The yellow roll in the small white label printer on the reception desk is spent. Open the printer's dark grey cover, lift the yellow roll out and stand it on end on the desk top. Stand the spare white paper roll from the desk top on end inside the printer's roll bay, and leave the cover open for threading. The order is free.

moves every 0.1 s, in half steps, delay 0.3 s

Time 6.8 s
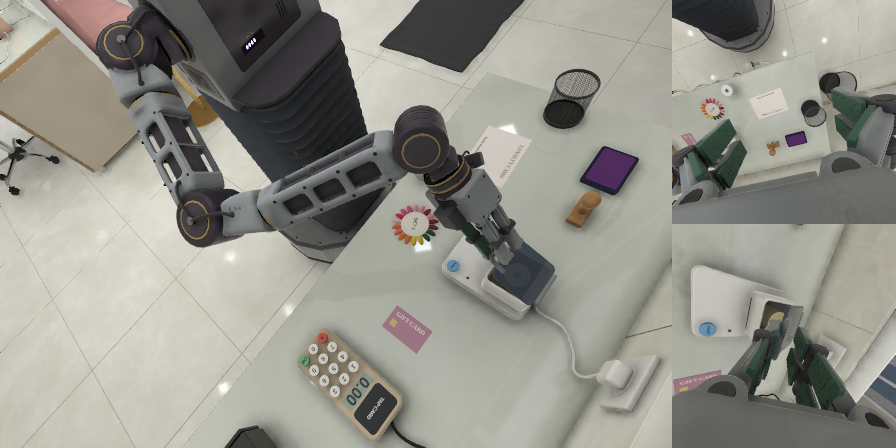C560 R532636303546579460560439449021e410617326 L548590404500600500566500575112e539553503

R544474461506500506500
R541484461505500504500
R538492463503500505500
R531500467503502505500
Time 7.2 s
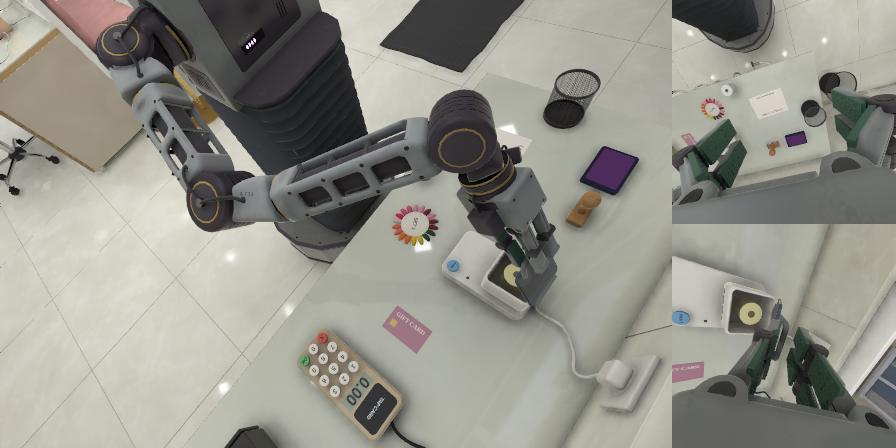C560 R541628295542583464563445446021e422607329 L548590404500600500566500575112e539553503

R526504473502502503500
R515504483
R504502492
hold
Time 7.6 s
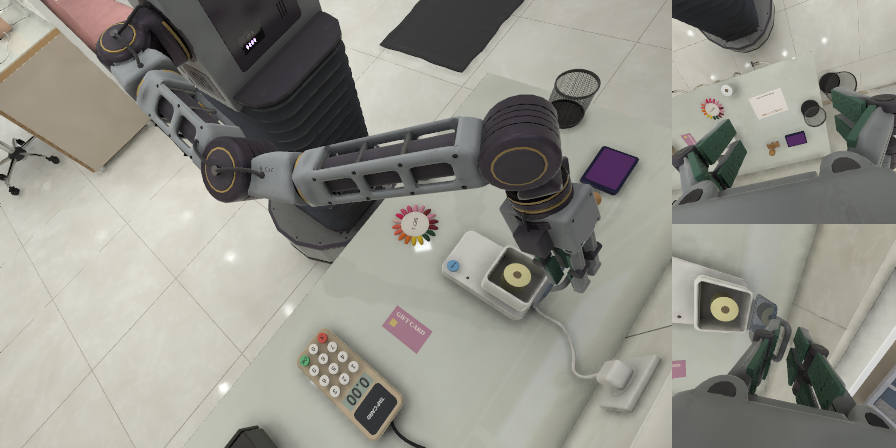C560 R550627287538587467565450443021e434597337 L549590404500600500566500575112e539553503

hold
R496496501500500500500
hold
hold
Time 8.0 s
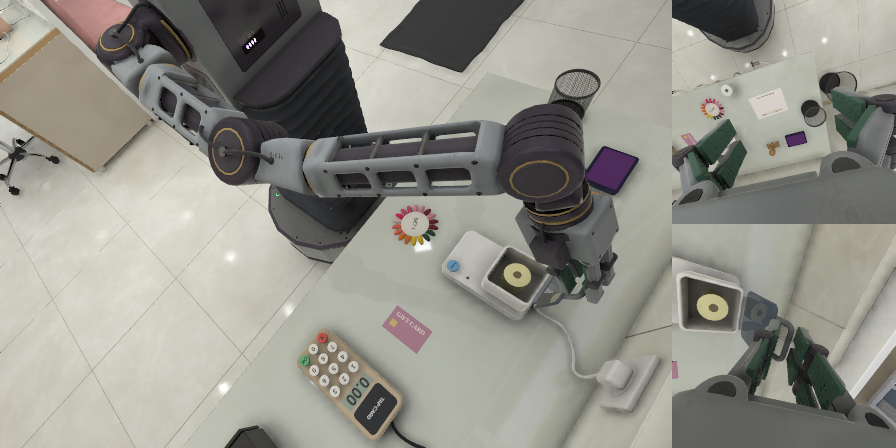C560 R552628285538587467565450443021e436595338 L548590404500600500566500575112e539553503

R483478514498496501526
R470460524495488503500
R463468527489472509500e470518477
R461490528482458517500e472524480
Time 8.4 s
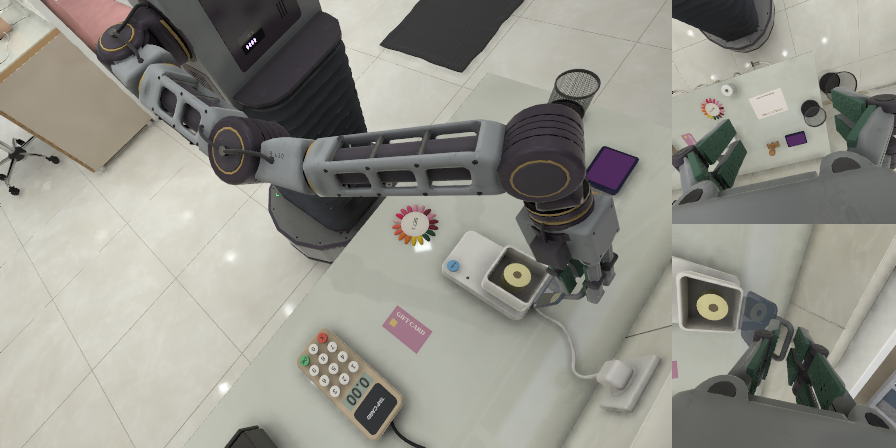C560 R552628286538587467566450444021e435596337 L549590404500600500566500575112e539553503

R465506528482450519500
R469512525484446523500
R476520518488444525500
R483528511492444524500
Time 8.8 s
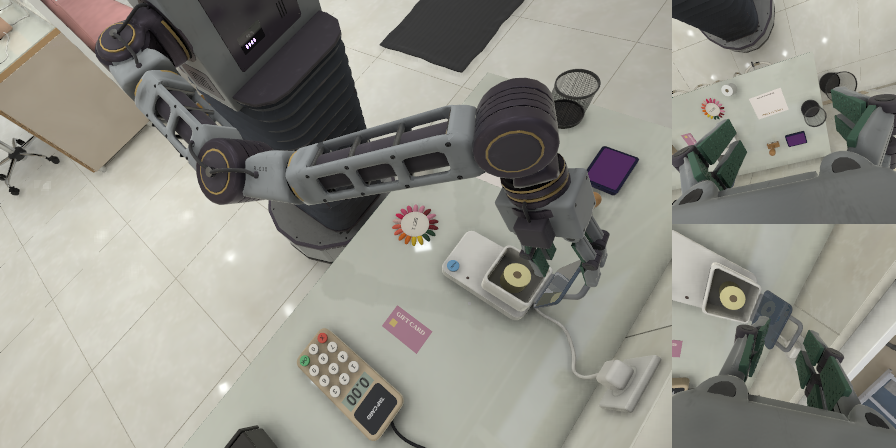C560 R545623292538586467581451467047e426601331 L548590404500600500566500575112e539553503

R488530508495444525500
R488530508495446525500
R489530509495446525500
R488532508495444525500
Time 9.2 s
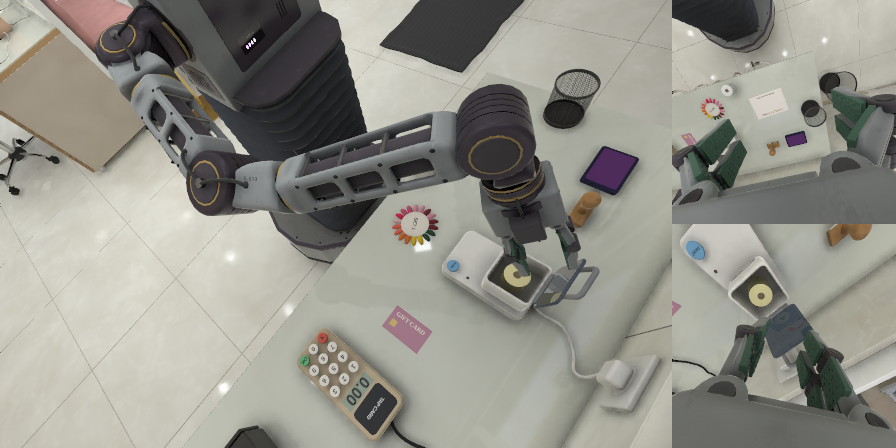C560 R541629295535590475594466508047e424601329 L548590404500600500566500575112e540553503

R488532508494444523500
R488532508494446523500
R490538507494450523500
R493544504495460518500
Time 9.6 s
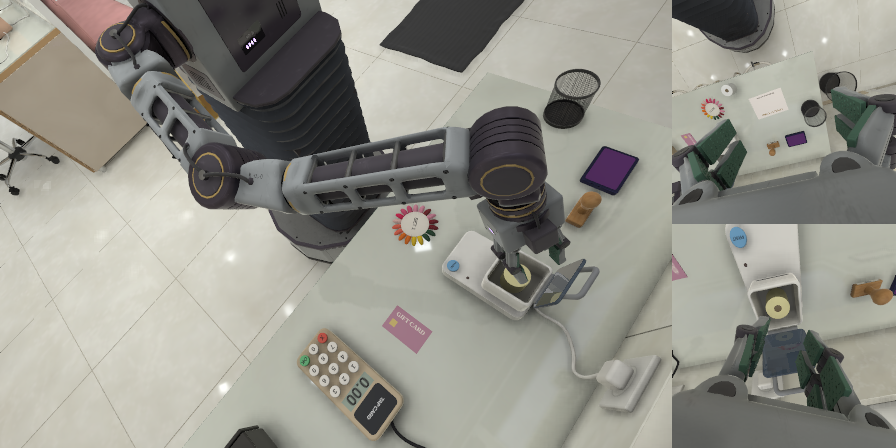C560 R539636297526595483586485548047e427599331 L548590404500600500566500575112e540553503

R497546499497476509500
R501540497
R499524498
hold
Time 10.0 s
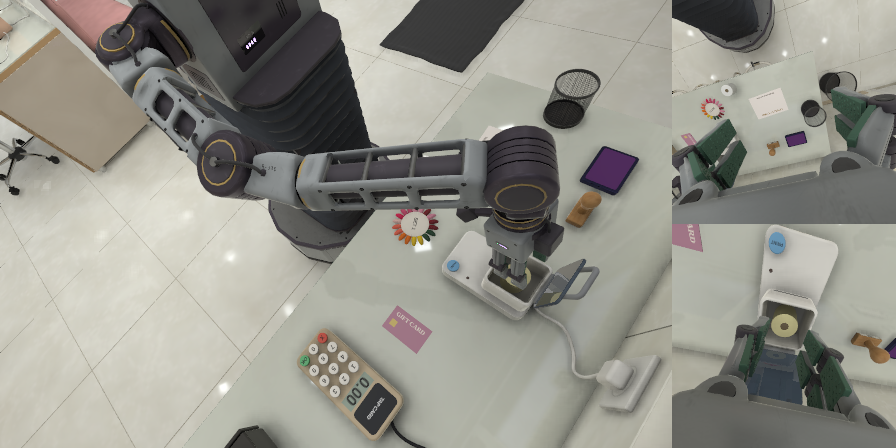C560 R538646298516598486566499575047e432598335 L549590404500600500566500575112e539553503

R496498501500500500500
hold
hold
hold
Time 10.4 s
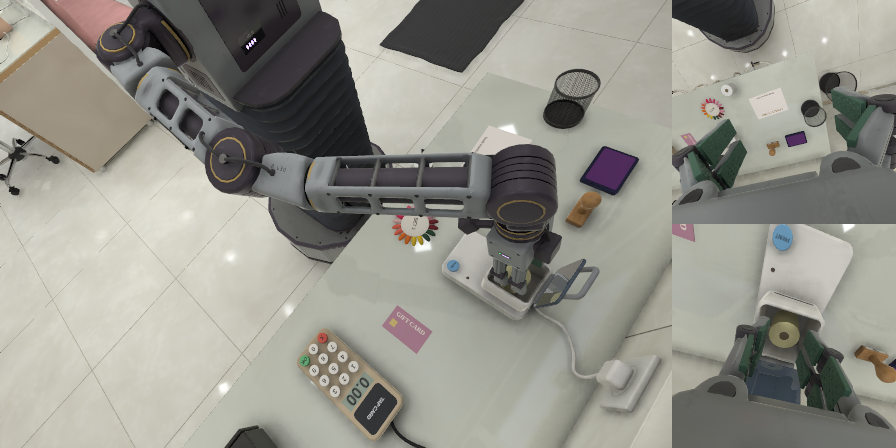C560 R539651297516598486565500576047e433599336 L549590404500600500566500575112e539553503

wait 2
R494496502
hold
R496496501
hold
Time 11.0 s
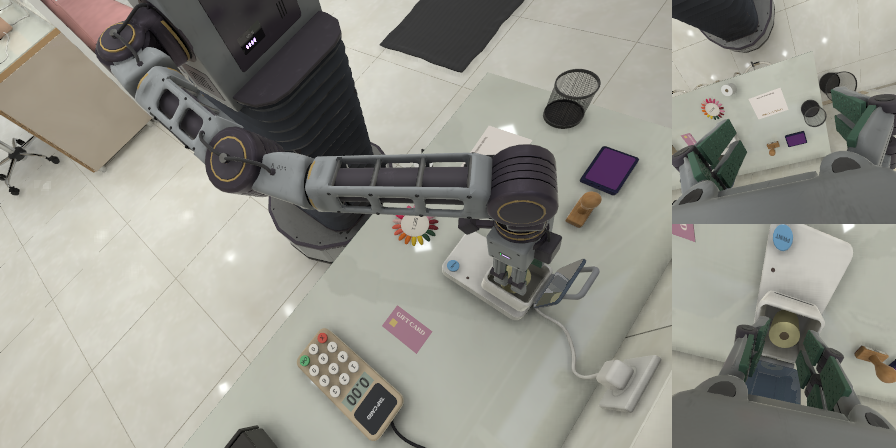C560 R538651297516598487565500576047e432599336 L549590404500600500566500575112e539553503

hold
R497504499
R499510498500502500500
R499512498
R497512499
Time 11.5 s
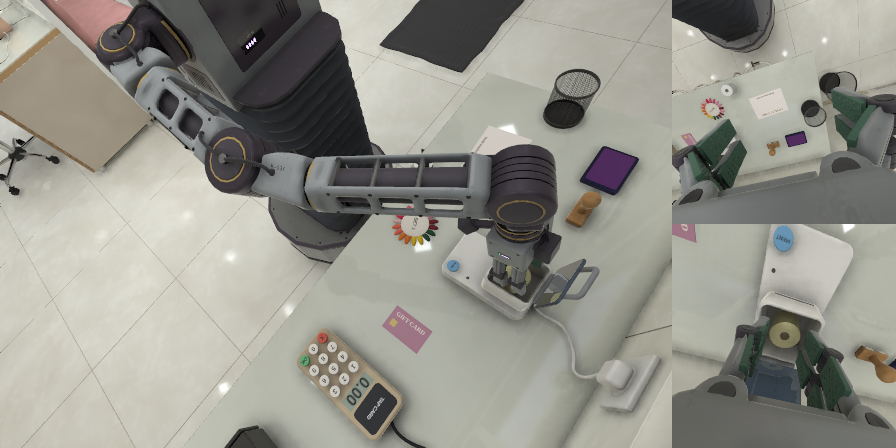C560 R538651297516598487565500576047e433599336 L549590404500600500566500575112e539553503

R497512502
R497510502
R497504502
hold
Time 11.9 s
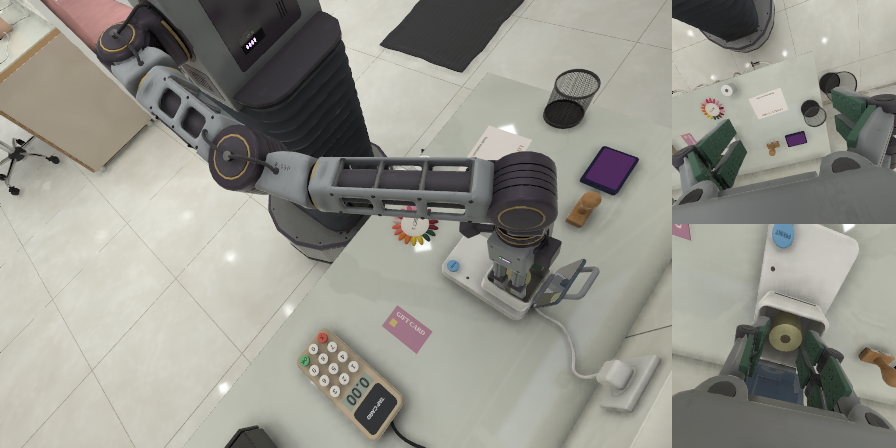C560 R539655297515598487566500575047e434600337 L549590404500600500566500575112e539553503

hold
R496496501500500500490
hold
hold
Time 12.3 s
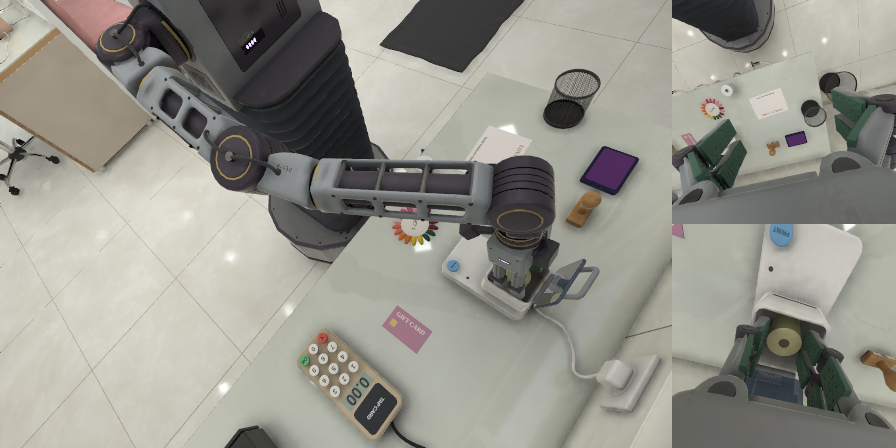C560 R539656297516598486566500575047e434601337 L549590404500600500566500575112e539553503

hold
R494492502
R494470502500500500493
R497442502500500500504e510482508
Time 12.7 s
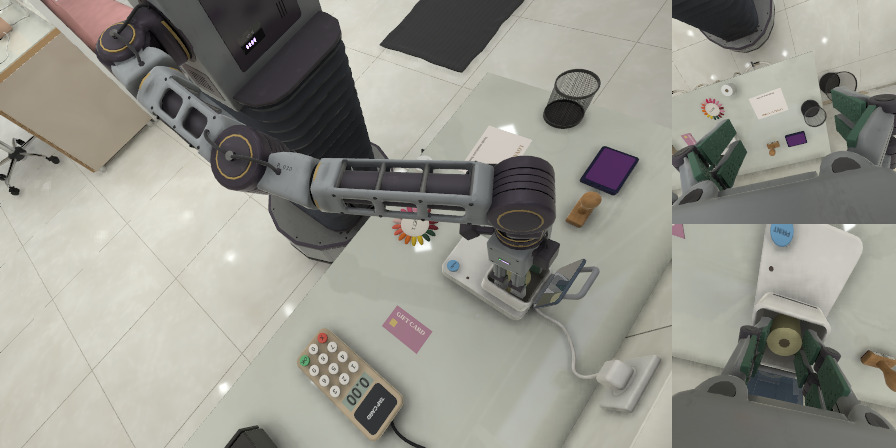C560 R539656297515598486566500575041e434600337 L549590404500600500566500575112e539553503

R499424506
R498426516
R505446547
R512474583
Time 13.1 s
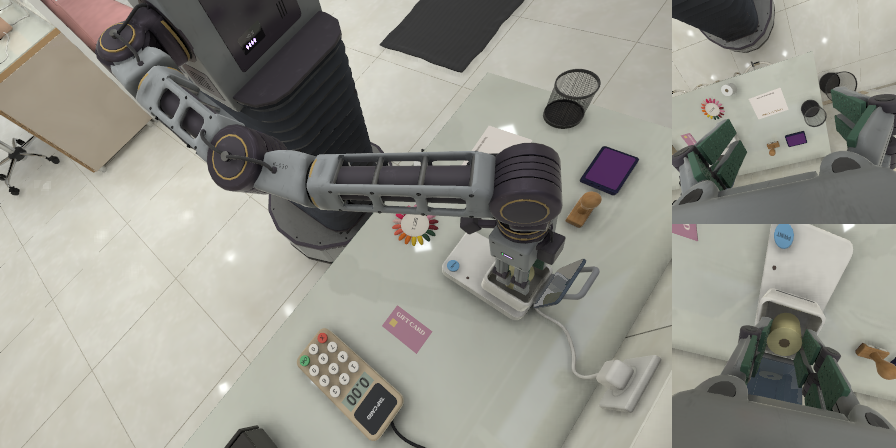C560 R539646297515598487566500575041e434597337 L548590404500600500566500575112e539553503

R515494603500500500500
R515500603
R513508604
R513522597
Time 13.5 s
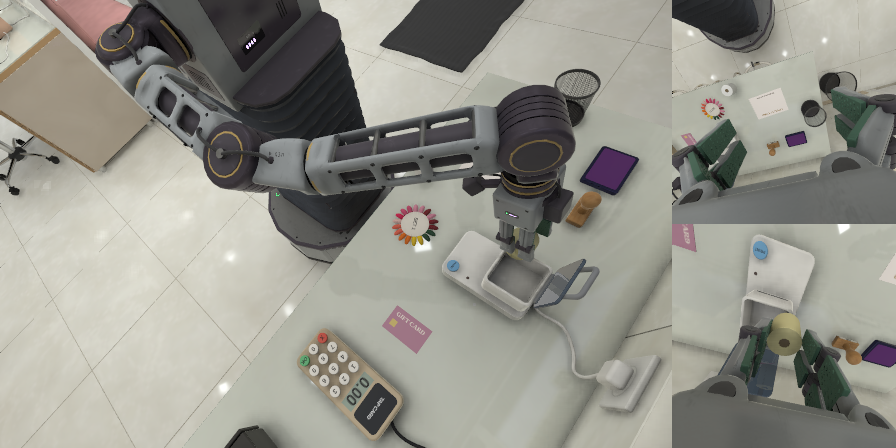C560 R542639312516598486566500575041e434598336 L549590404500600500566500575112e539553503

R510550570e516534528
R504574538e508542523
R498584516e501540516
R497576502
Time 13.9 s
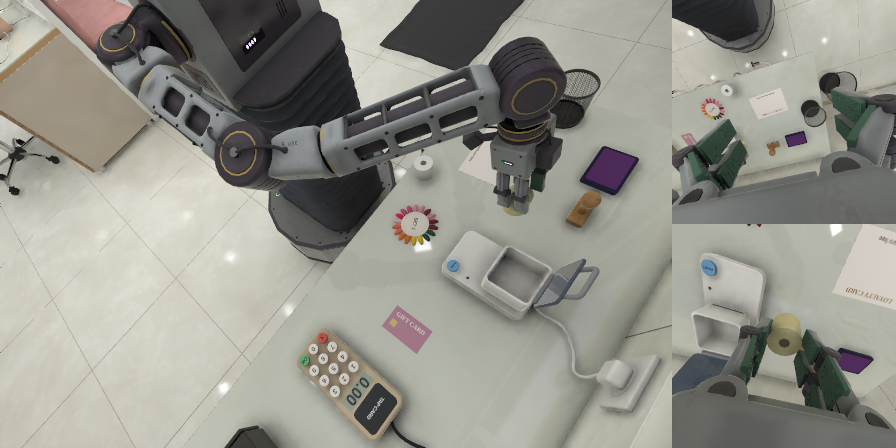C560 R545645332515598486566501575041e436603340 L549590404500600500566500575112e540553503

R496554501
R496534501
R496516501
hold
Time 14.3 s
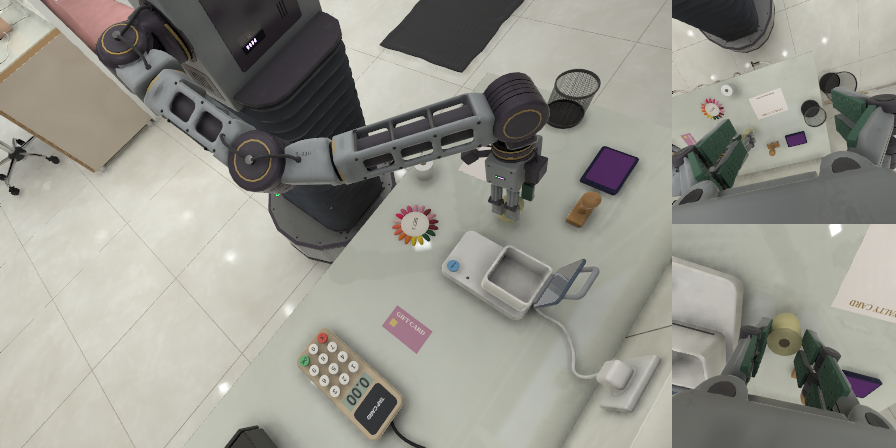C560 R546662334515598487566500575041e435610342 L549590404500600500566500575112e539553503

hold
R497498499500500500523
hold
hold
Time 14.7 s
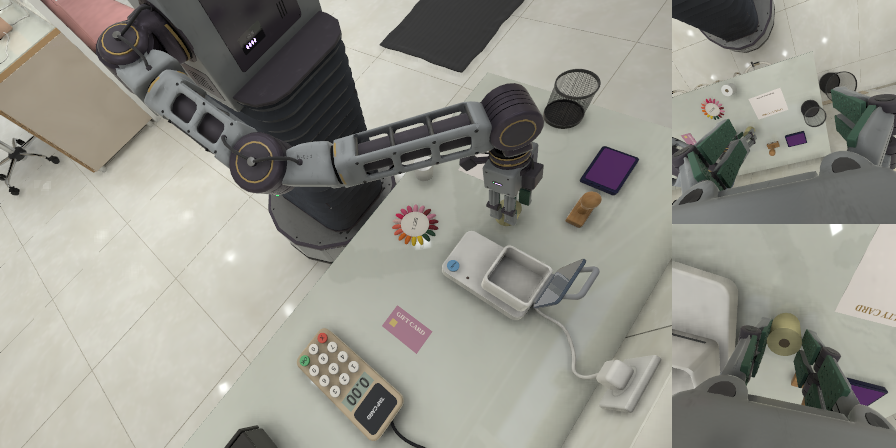C560 R545664334515598486566500575041e435611343 L549590404500600500566500575112e539553503

hold
R497492502
R496470501
R491450504
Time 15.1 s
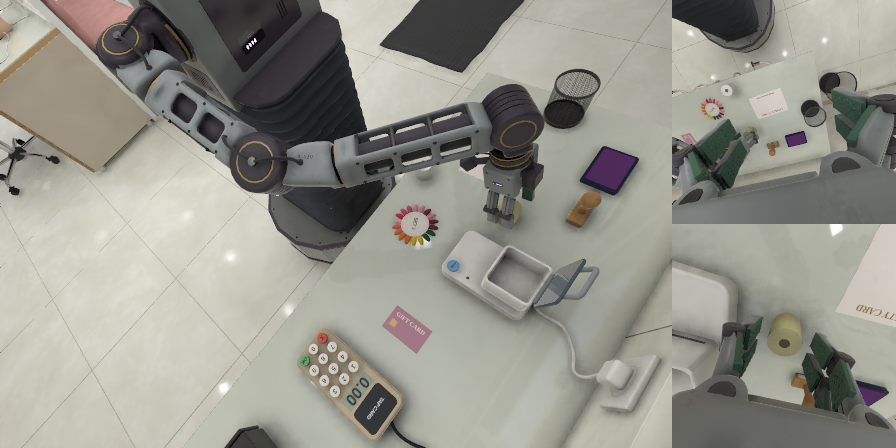C560 R545665334515598486566500575064e435611343 L549590404500600500566500575112e539553503

R472454523
R451470542500502500500
R437484554e460528476
R430494561e457532478
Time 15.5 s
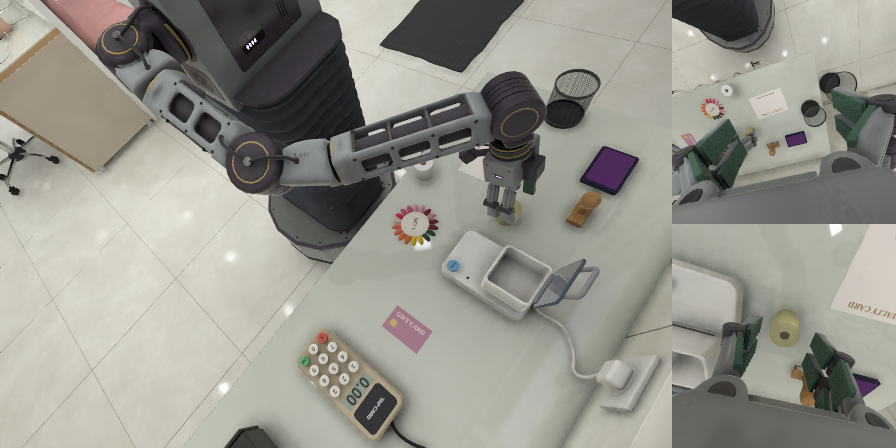C560 R543657337516598486566500575064e433609340 L549590404500600500566500575112e539553503

R426498566e456532481
R424500567
R424500567
R424500567
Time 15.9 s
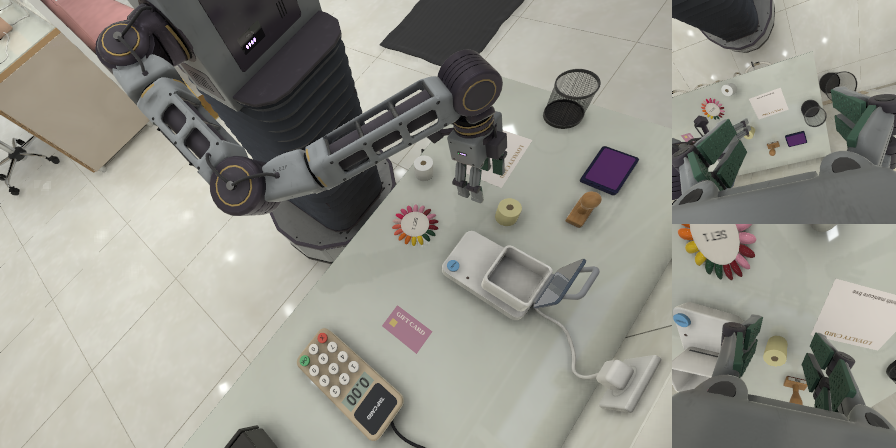C560 R528655349516598486566500575064e423616333 L548590404500600500566500575112e540553503

R428498565e470524494
R432500560e474526498
R446508545501500502500
R468520528
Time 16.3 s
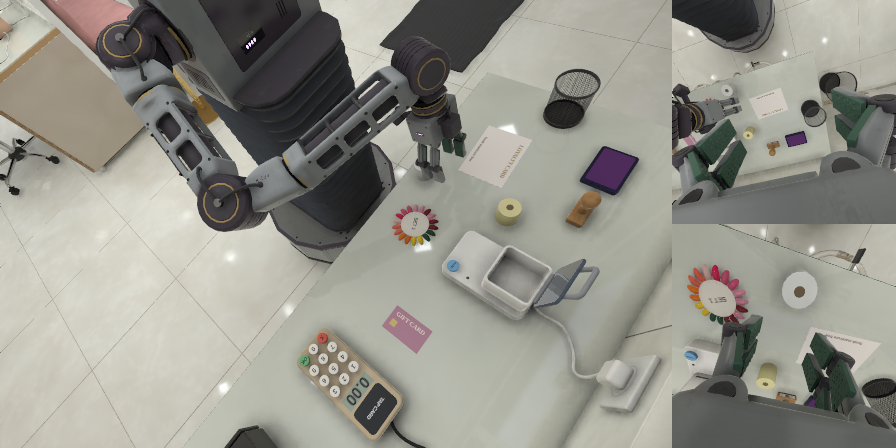C560 R513655364516598486566500575064e414621330 L549590404500600500566500575112e540553503

R484518513
R493510504
hold
hold
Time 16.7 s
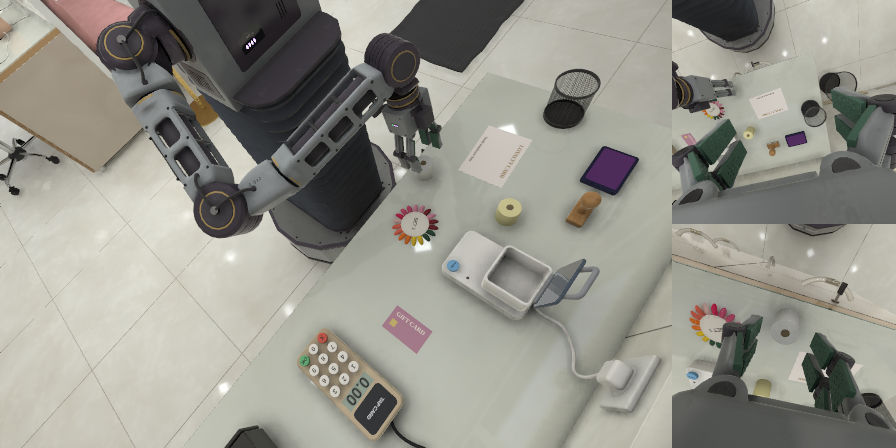C560 R505658371516598486566500575064e411624330 L548590404500600500566500575112e539553502

hold
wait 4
R502508496
R507520493
R504524495
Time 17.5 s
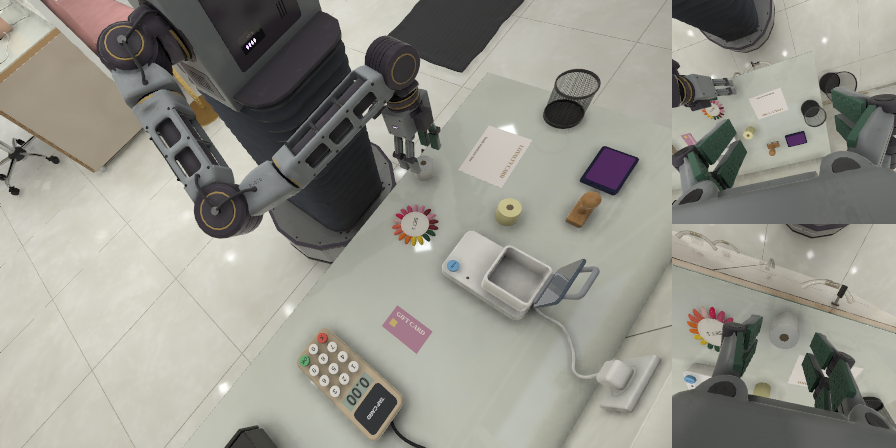C560 R505659371515598486566500575064e411624330 L549590404500600500566500575112e539553502

R501520497
R497510499
hold
hold
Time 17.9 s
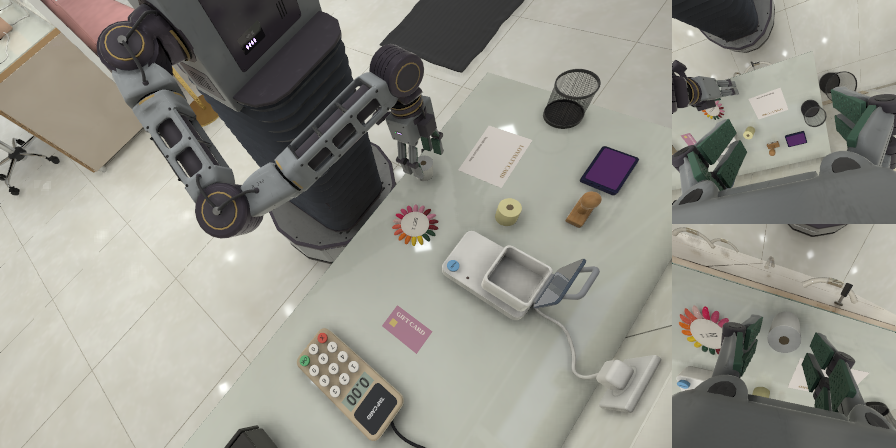C560 R506664370515598486566500575064e410625331 L549590404500600500566500575112e539553502

hold
R497498499500500500472
hold
hold
hold
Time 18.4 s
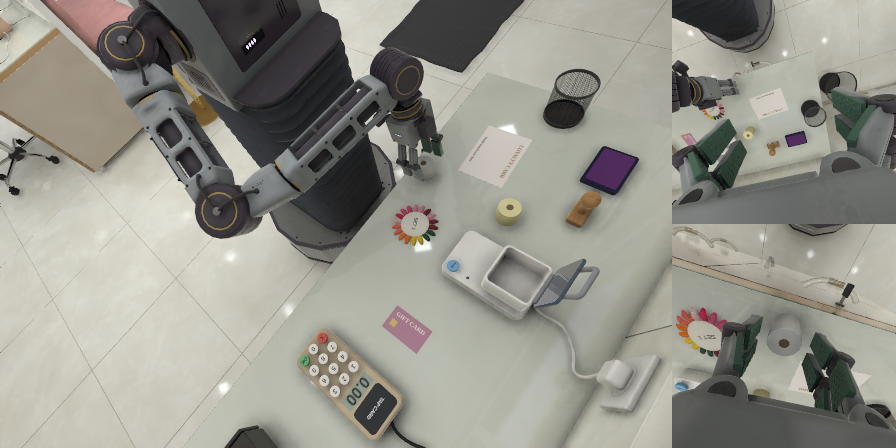C560 R506664370515598486566500575064e410626331 L549590404500600500566500575112e539553503

hold
hold
R498492501500500500494
R498472501
R501446497
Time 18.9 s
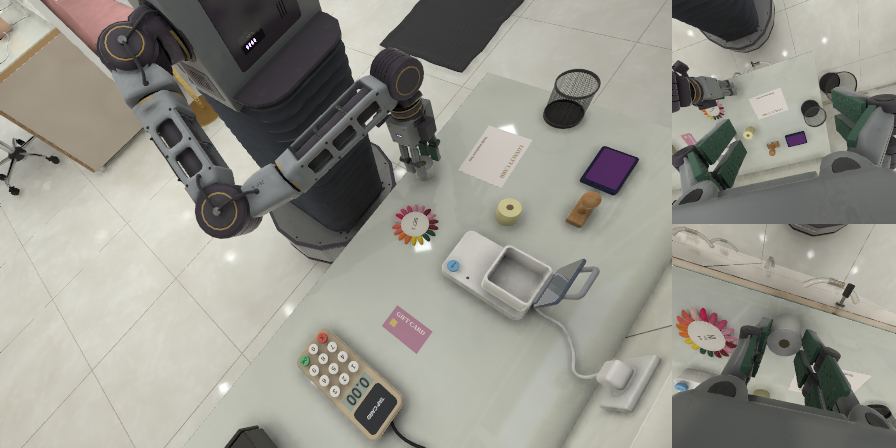C560 R506664370515598486566500575041e410626331 L549590404500600500566500575112e539553503

R502422489
R507412478e516444480
R517420457e513424472
R526434435e507428474
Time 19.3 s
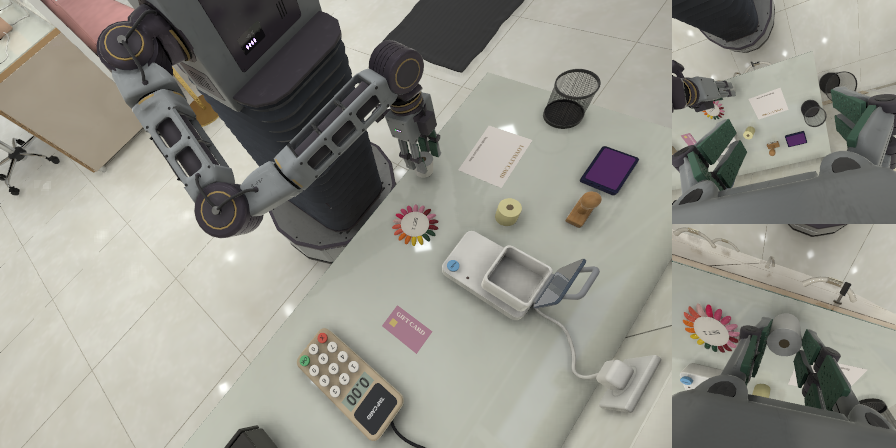C560 R507657369515598486566500575041e412621329 L549590404500600500566500575112e539553503

R532458421
R537478411
R538490408
R538494408
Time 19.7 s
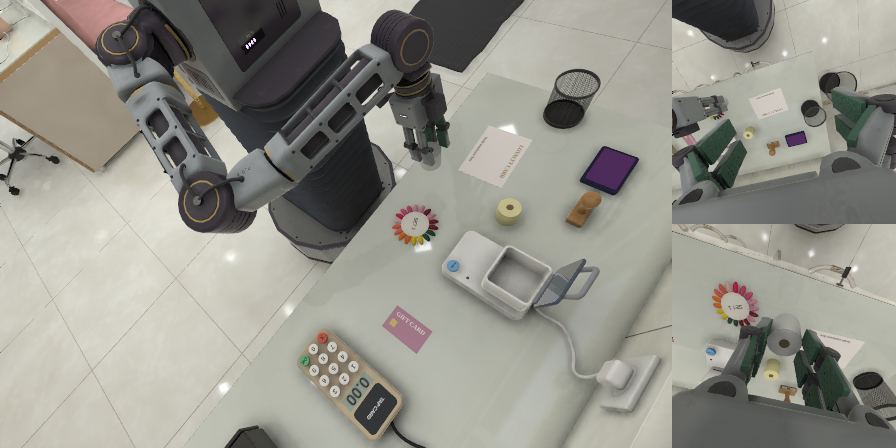C560 R511641358515598486566500575041e414607324 L549590404500600500566500575112e539553503

R538498408
R538498408
R539498410498498497500
R539496410
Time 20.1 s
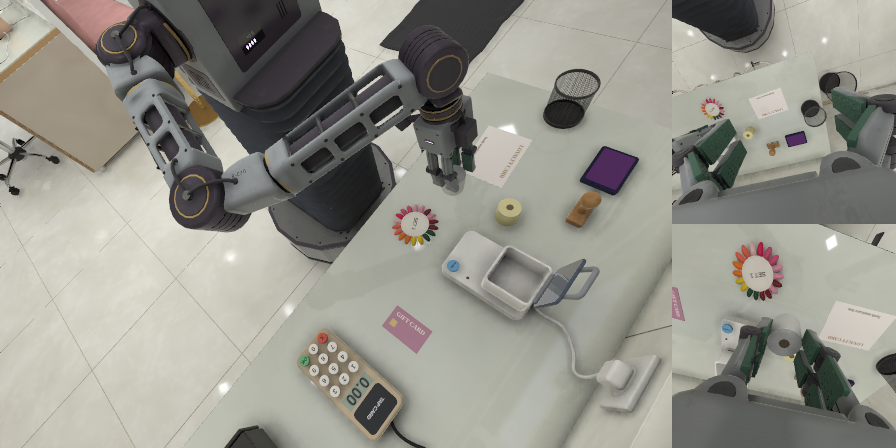C560 R520639338515598487566500575041e416603324 L549590404500600500566500575112e539553503

R535498412499500498500
R535496415
R533498423
R528496434
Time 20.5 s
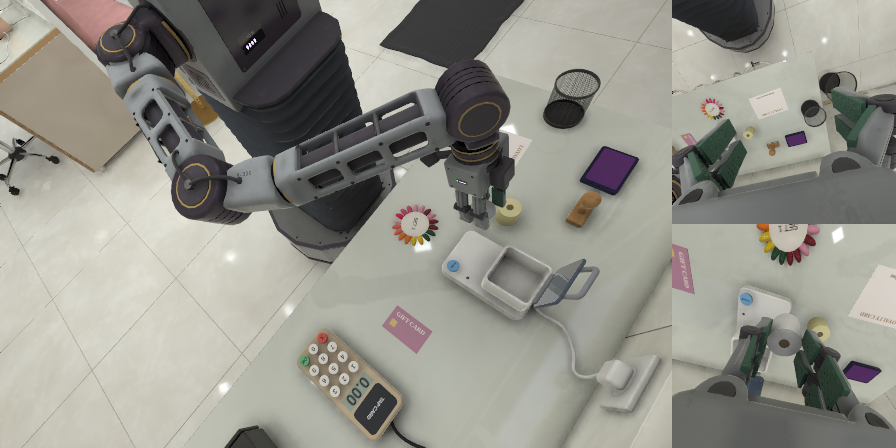C560 R529640318515598487566500576041e422598327 L549590404500600500566500575112e539553503

R521500445
R516506458
R508510473
R502504489
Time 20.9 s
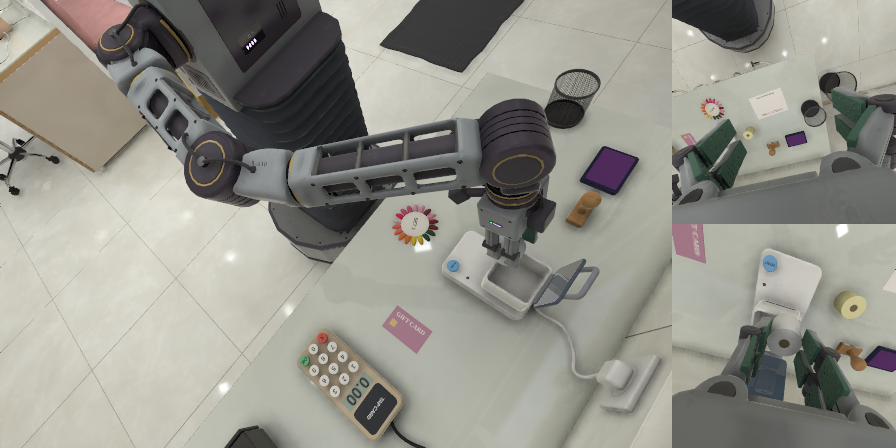C560 R537640302515598487566499575041e431593333 L549590404500600500566500575112e539553503

hold
R496498501
hold
hold
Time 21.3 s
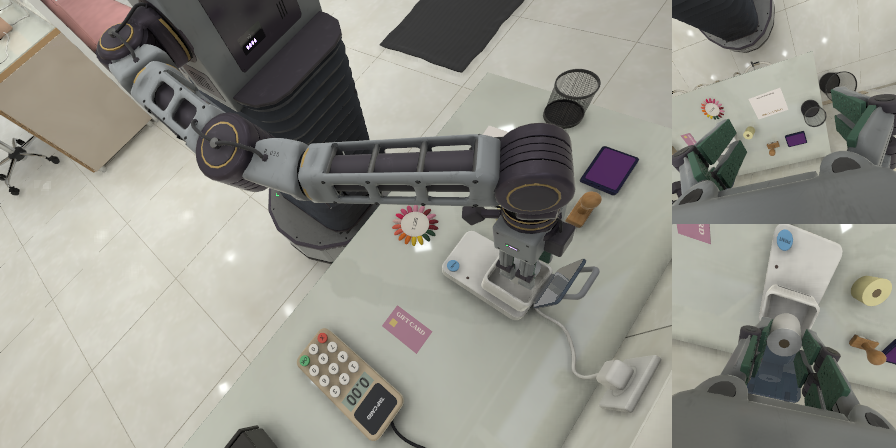C560 R539641297516598487566500575041e433592335 L549590404500600500566500575112e539553503

R497496502
hold
hold
hold
hold
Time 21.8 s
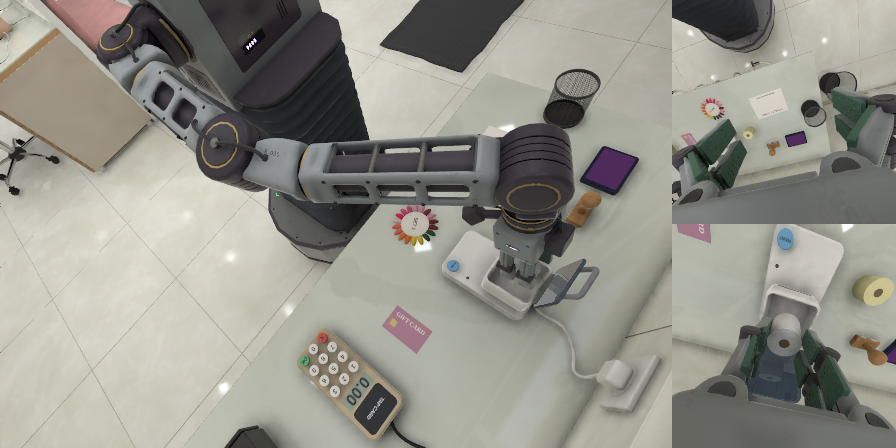C560 R539641296516598486566500575041e434592335 L549590404500600500566500575112e539553503

R495496503
hold
R494496502
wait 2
R495522503
R495548503
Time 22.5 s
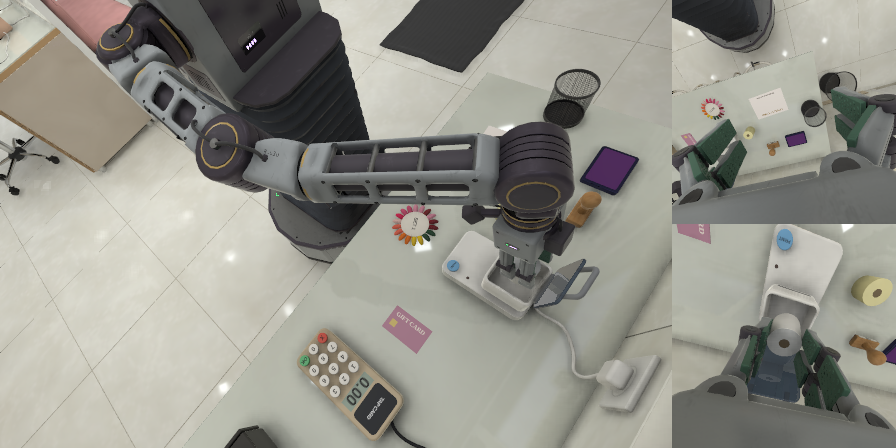C560 R539641297516598486566500575041e433592335 L549590404500600500566500575112e539553503

R496554501
R496544501
R495534503
R495524503
